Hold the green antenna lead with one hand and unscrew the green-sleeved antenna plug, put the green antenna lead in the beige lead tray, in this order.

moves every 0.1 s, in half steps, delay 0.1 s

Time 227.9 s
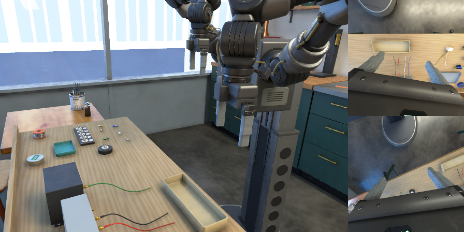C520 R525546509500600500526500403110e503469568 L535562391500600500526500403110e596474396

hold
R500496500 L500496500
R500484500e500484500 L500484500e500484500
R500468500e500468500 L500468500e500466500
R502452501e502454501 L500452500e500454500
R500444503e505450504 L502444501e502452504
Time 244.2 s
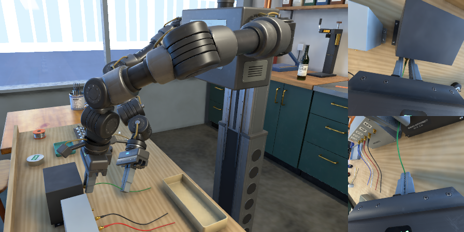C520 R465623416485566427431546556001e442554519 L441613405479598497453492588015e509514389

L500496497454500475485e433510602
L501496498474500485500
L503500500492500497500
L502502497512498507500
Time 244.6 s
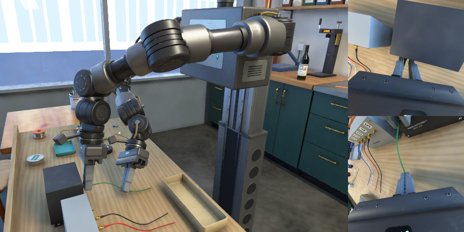C520 R465623416485566427431546556001e442553519 L441612404493596471454522586008e495513407

L500502503531500516500
L499504504548500523500
L500504507561500531500
L500502507568500536500
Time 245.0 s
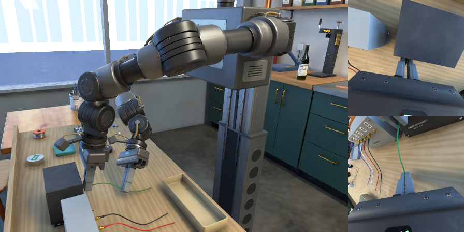C520 R465623416485566427431546556001e442554519 L441612405480598495453495588007e504513395

L500502507568500536500
L501500508568500536500
L501500508565500534500
L501498506554500528500
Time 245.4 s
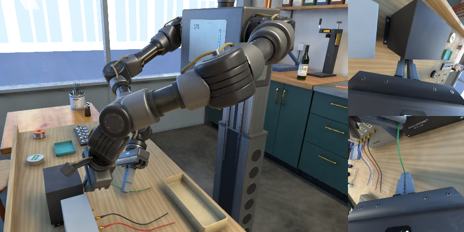C520 R465623416485566427431546556001e442554519 L441612405455580539461443573007e526525377

L501498506542500521500
L502500504523500512500
L502500504506500502510
L502502504486500492508
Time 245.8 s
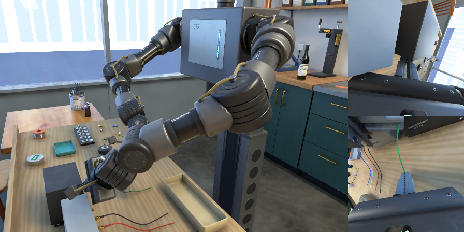C520 R465623416485566427431546556001e442554520 L440611406446562557471422556007e535536374

L503502502470500483500
L502502501452500474500e447432510
L500504500440500467500
L498502499432500464500
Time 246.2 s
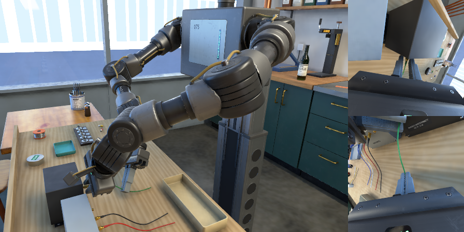C520 R465623416485566427431546556001e442554519 L441612406455580540461442572015e530529375

L501502496431500463500
L502500494431500463500
L502500494432500464500
L501498496441500468500
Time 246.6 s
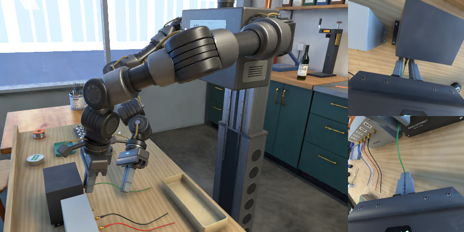C520 R465623416485566427431546556001e442554519 L441612405479598497453492588015e510516388

L500496497454500475485
L500498500474498485500
L502500501494498495500
L500502503514500508500
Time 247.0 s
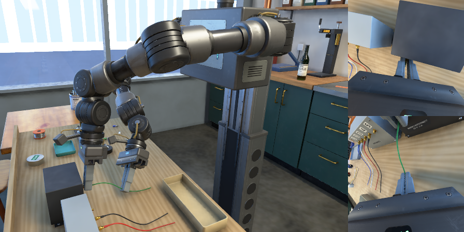C520 R465623416485566427431546556001e442554519 L441612404493595471453523586008e496514407

L500502503531500516500
L501502506549500525500
L500502507561500531500e600518385
L501502508568500536500
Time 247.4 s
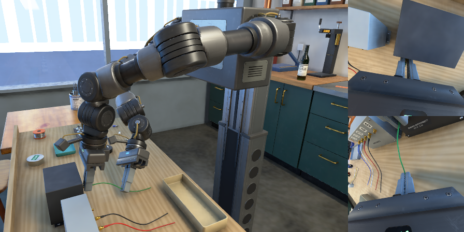C520 R465623416485566427431546556001e442554519 L441612405480598495452495588007e504514395

L501500508568500536500
L501500508569500535500
L501498508565500534500
L502498507555500529500
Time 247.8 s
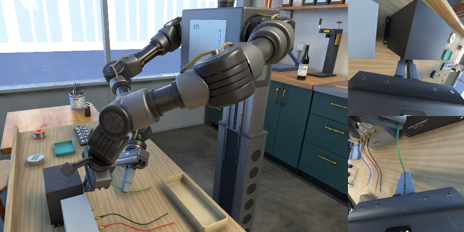C520 R465623416485566427431546556001e442554519 L440612406453577544463438569007e530528375

L504498505542500521500
L504500505523500512500
L504500505506500502510
L505502504486500492508
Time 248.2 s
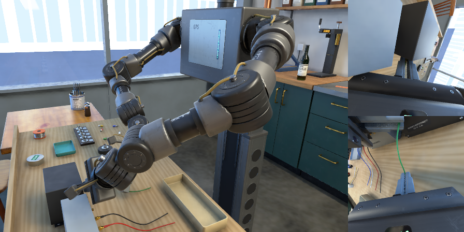C520 R465623416485566427431546556001e442554520 L440611406446562556470423556007e535536374

L503502502470502483500
L503504502453502472500
L500502500440500467500
L500502500432500464500e407420550
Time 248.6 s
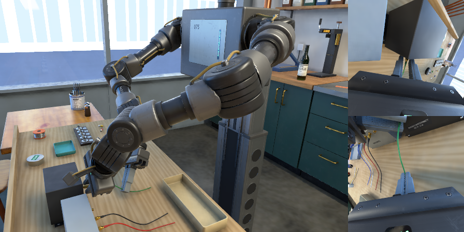C520 R465623416485566427431546556001e442554519 L441612406458584535459448575015e526525377

L501502496431500463500
L500500493431500463500
L502500494432500464500
L501498496441500468500
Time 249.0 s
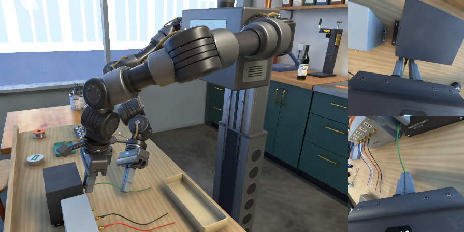C520 R465623416485566427431546556001e442554519 L441612405479598497453492588015e510516388

L500498497454500475485
L501498498474498485500
L503500500494498495500
L500502503514500508500
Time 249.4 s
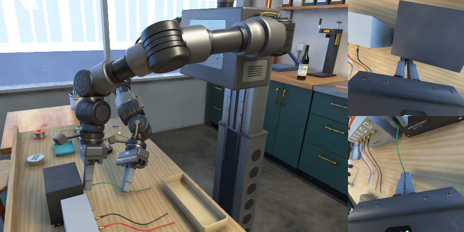C520 R465623416485566427431546556001e442554519 L441612404493595471453523586008e495514407

L502502504531500516500
L501504506549500525500
L501502508561500531500
L501502508566500535500e605538394
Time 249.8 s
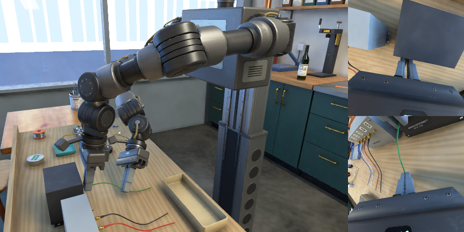C520 R465623416485566427431546556001e442554519 L441612405477597501453488587007e509516389

L500500510568500536500
L500500510568500536500
L501498508565500534500
L502498507555500529500
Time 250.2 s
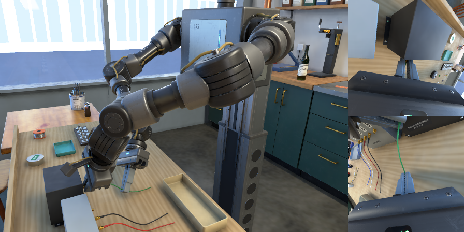C520 R465623416485566427431546556001e442554519 L440612406453577543463438569007e530528375

L504498505542500521500
L504500505523500512500
hold
hold
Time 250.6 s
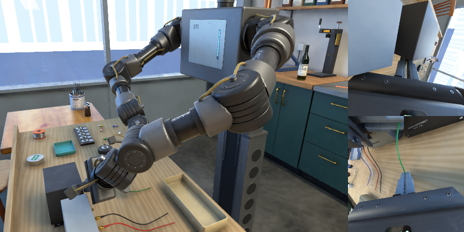C520 R465623416485566427431546556001e442554520 L440611406445562556470423556007e535536374

L504500505501502498500
hold
hold
hold
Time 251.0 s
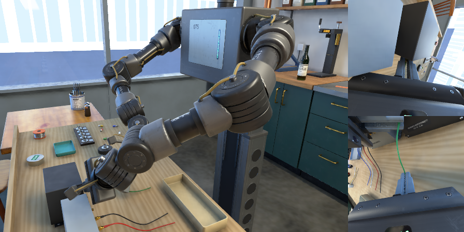C520 R465623416485566427431546556001e442554519 L440611406446562557470423556007e535536374

L505502504486500492510
L505502504470500483508
L505504504451502473500
L501502498440502467500
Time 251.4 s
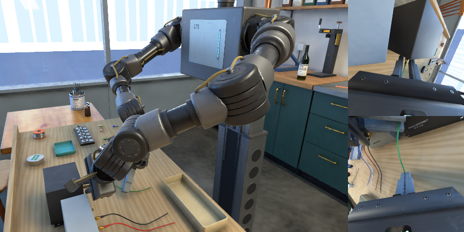C520 R465623416485566427431546556001e442554519 L441612406451573548464433565015e533532374

L500502497433500462500
L501502496431500463500e391428575
L501502496429500461500
L500500493431500463500
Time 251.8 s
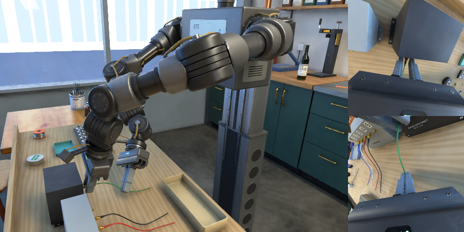C520 R465623416485566427431546556001e442553519 L441613405476597503453486587015e510515388

L501498496441500468500
L500496497455500476485
L501498498475500486500
L501500498492500497500
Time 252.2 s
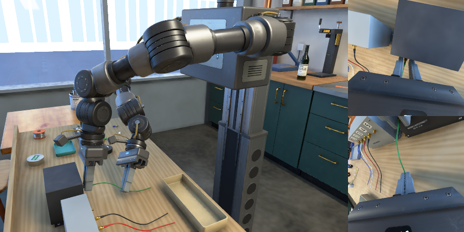C520 R465623416485566427431546556001e442554519 L441612404493596472454522586008e496514407

L500502503512500507500
L500502503529500515500
L501502506548500523500
L500502507561500531500
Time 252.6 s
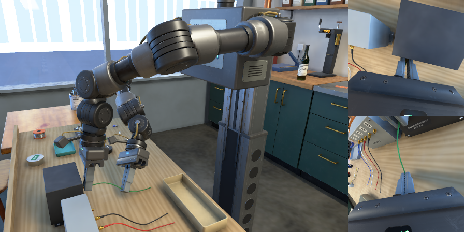C520 R465623416485566427431546556001e442554519 L441612404486598484453507588007e499513401

L500502510568500536500
L500500510568500536500
L500500510568500536500
L501498508565500534500
